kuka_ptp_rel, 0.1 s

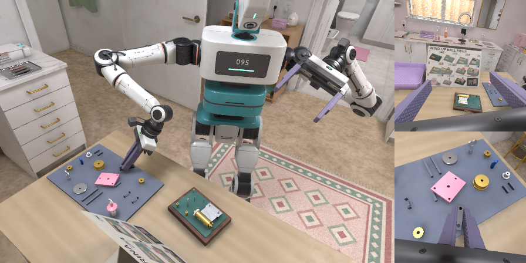R joints 89 64 -110 122 -130 94 130, 423 -412 839, 23 -53 -82, -92 -40 0, 13. L joints 50 57 -12 139 -105 68 44, 450 132 1192, 72 -63 -30, -56 -78 29, 128. Torso joints 331. Base. Camera 1086 -131 1562, -78 -2 -62, -7 100 6

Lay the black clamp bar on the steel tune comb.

R: PTP_REL {A1 0.94, A2 -0.35, A3 0.65, A4 1.23, A5 0.13, A6 0.07, A7 -2.37}
R: GRIP(8.7)
L: PTP_REL {A1 -0.05, A2 0.01, A3 0.02, A4 -0.05, A5 0.01, A6 -0.04, A7 -0.06}
